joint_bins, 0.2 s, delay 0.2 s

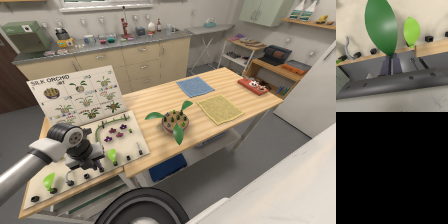R joints -90 97 92 133 86 85 -43, 555 141 78, -2 0 -100, 0 -100 0, 7. Torso joints 667. Base. Camera 242 -36 610, 62 -31 -72, -45 -89 0

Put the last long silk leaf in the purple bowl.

157 132 121 131 121 130 132 0 128 128 128 128
